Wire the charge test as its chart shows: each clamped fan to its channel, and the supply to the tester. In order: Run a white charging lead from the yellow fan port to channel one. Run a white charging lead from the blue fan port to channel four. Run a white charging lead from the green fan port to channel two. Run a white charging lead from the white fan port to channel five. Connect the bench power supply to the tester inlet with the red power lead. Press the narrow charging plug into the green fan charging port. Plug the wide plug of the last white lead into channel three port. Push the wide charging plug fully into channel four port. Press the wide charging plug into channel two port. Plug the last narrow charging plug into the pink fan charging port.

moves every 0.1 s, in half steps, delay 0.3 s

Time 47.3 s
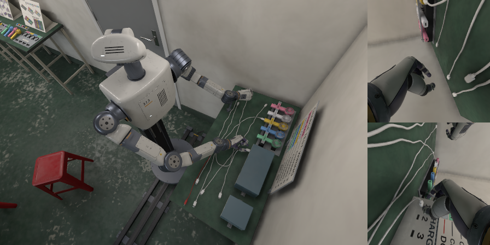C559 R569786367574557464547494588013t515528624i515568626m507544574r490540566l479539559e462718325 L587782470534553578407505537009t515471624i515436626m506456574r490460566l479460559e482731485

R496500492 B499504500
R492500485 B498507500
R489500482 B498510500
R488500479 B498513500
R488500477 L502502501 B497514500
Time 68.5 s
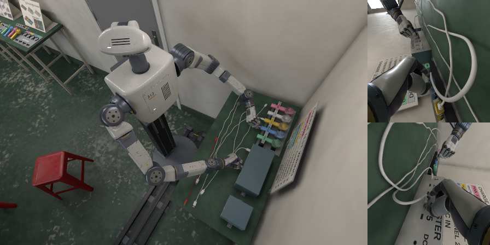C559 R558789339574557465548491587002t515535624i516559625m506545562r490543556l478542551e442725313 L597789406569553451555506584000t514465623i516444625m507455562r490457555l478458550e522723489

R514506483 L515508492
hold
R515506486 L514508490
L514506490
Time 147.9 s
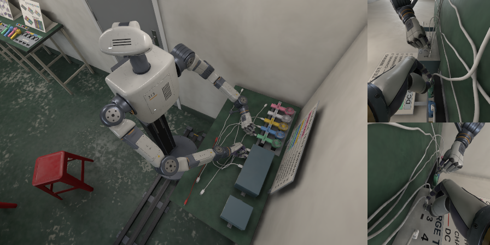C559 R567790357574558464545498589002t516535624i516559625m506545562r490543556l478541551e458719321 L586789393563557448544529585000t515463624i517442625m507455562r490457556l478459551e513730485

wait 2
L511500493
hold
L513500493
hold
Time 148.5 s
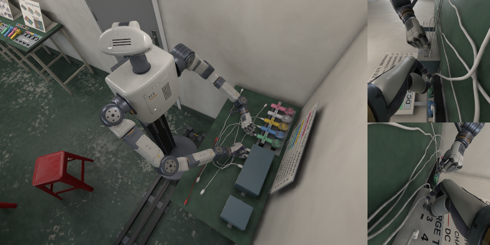C559 R567790357574558464545498589002t516535624i516559625m506545562r490543556l478541551e458719321 L586789393563557448544529585000t515463624i517442625m507455562r490457556l478459551e513730485

hold
L513498492
hold
L515498492
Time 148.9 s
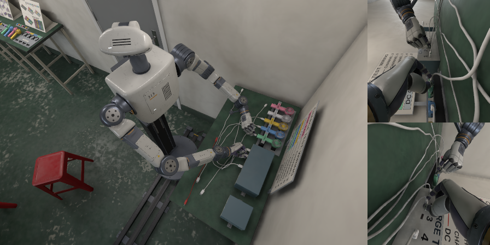C559 R567790357574558464545498589002t516535624i516559625m506545562r490543556l478541551e458719321 L586789393563558448544528585000t515463624i517442625m507455562r490457556l478459551e513730485

hold
hold
hold
hold
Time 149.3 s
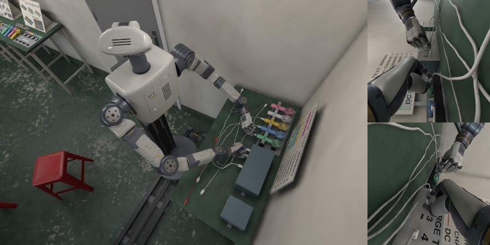C559 R567790357574558464545498589002t516535624i516559625m506545562r490543556l478541551e458719321 L586789393563558448544528585000t515463624i517442625m507455562r490457556l478459551e514730485

L515500492
hold
Lt504463480
L517500493
hold
L516500490
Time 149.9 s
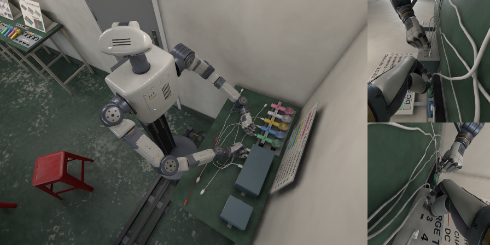C559 R567790357574558464545498589002t516535624i516559625m506545562r490543556l478541551e458719321 L586789393563558448544528585000t515463624i517442625m507455562r490457556l478459551e514730484

L516498490
hold
hold
hold
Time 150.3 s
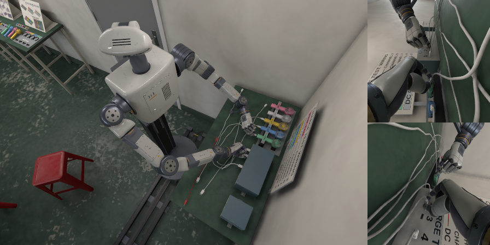C559 R567790357574558464545498589002t516535624i516559625m506545562r490543556l478541551e458719321 L586789393563558448544528585000t515463624i517442625m507455562r490457556l478459551e514730484

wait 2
L515496492501500503500
L515496492503498505500
L515494492503498505500
L515496492503498505500
L515496492503500505500
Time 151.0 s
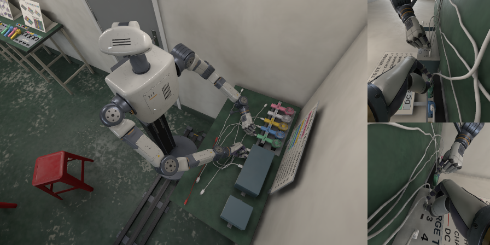C559 R567790357574558464545498589002t516535624i516559625m506545562r490543556l478541551e458719321 L587789393562559448544528585000t514463624i517442625m507455562r490457556l478459551e515729485

hold
hold
L513500492500500500500
Lt508463480
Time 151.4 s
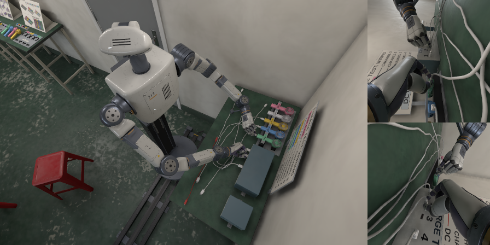C559 R567790357574558464545498589002t516535624i516559625m506545562r490543556l478541551e458719321 L587788393560563450543528586000t513463624i517442625m507455562r490457556l478459551e518727486

hold
hold
L511502493499498497500
L508502494497498495500t510463481i507536478
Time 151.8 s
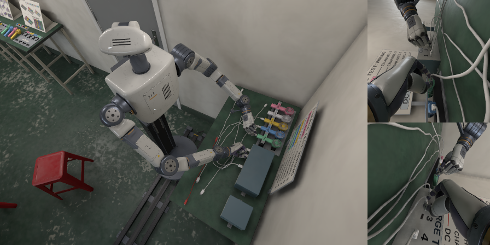C559 R567790357574558464545498589002t516535624i516559625m506545562r490543556l478541551e458719321 L587788392559563450543528586000t511463623i517443625m507455562r490457556l478459551e518727486

L508504496497500495500
L508506496495500494500
L508506496496498492500
L506506495496498492500
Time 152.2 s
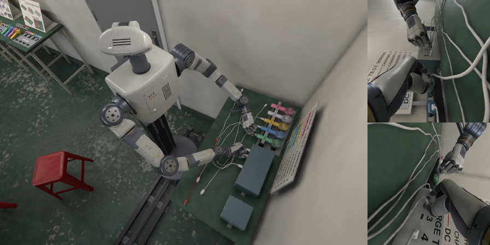C559 R567790357574558464545498589002t516535624i516559625m506545562r490543556l478541551e458719321 L587788393560561449543528586000t512463624i517443625m507455562r490457556l478459551e517728486

L508504494t510463480
L511502493
hold
hold
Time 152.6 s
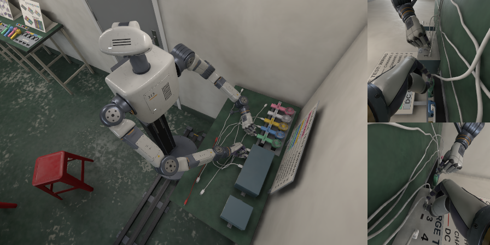C559 R567790357574558464545498589002t516535624i516559625m506545562r490543556l478541551e458719321 L587789393563558448544529585000t512463624i517443624m507455562r490457556l478459551e514730484

L513500493
Lt511462479
hold
hold
hold
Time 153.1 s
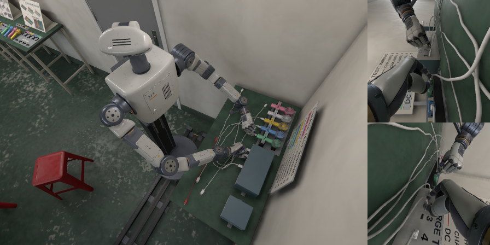C559 R567790357574558464545498589002t516535624i516559625m506545562r490543556l478541551e458719321 L587789393563558448544529585000t513463624i517443624m507455562r490457556l478459551e514730484

L511500493499496497500
L509502490499494497500
L509502490499492497500
L511502491499492497500
L512500489
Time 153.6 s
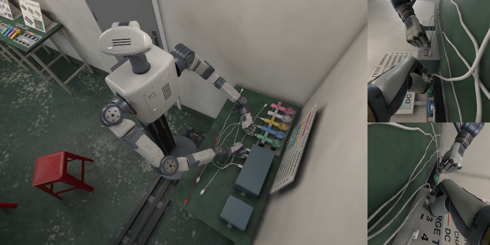C559 R567790357574558464545498589002t516535624i516559625m506545562r490543556l478541551e458719321 L587789392564557449543529586000t513463624i517443624m507455562r490457556l478459551e513731484

L514500490
hold
L516500490
hold
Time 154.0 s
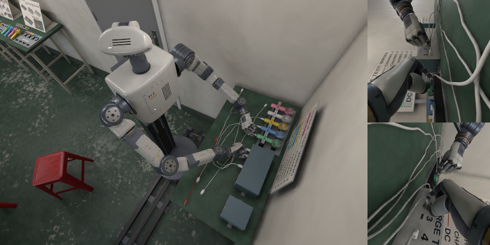C559 R567790357574558464545498589002t516535624i516559625m506545562r490543556l478541551e458719321 L587789392566556451540529587000t514463624i517443624m507455562r490457556l478459551e512732484

L516500490
L516502490
hold
L514500490
L509500492
